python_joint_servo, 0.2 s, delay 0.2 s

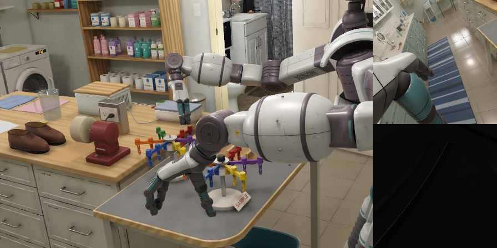R joints 68 34 -39 64 91 -105 -89, 747 -283 230, 0 1 -100, -37 93 1, 20, tips 22 36 153, 34 76 154, 9 77 155. L joints 84 113 -80 123 84 -46 15, 423 601 335, 0 0 -100, -100 0 0, 119, tips 21 14 152, 30 -130 154, 6 -130 154. Torso joints 554. Base. Camera 2 1582 952, 35 -87 -35, -94 -33 -9
right.servo_j([1.195, 0.589, -0.689, 1.109, 1.581, -1.838, -1.547])
right.gripper.move(0.020)
right.move_thumb(0.022, 0.036, 0.153)
right.move_index(0.034, 0.076, 0.154)
right.move_middle(0.009, 0.077, 0.155)
left.servo_j([1.464, 1.971, -1.396, 2.148, 1.459, -0.806, 0.254])
left.gripper.move(0.119)
left.move_thumb(0.021, 0.014, 0.152)
left.move_index(0.030, -0.130, 0.154)
left.move_middle(0.006, -0.130, 0.154)
torso.move(0.554)
base.move(0.000, 0.000, 0.000)

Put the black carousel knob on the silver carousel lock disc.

right.servo_j([1.325, 0.414, -0.823, 0.883, 1.558, -1.872, -1.738])
right.gripper.move(0.005)
right.move_thumb(0.023, 0.050, 0.150)
right.move_index(0.033, 0.071, 0.153)
right.move_middle(0.008, 0.069, 0.152)
left.servo_j([1.465, 1.974, -1.396, 2.152, 1.459, -0.804, 0.256])
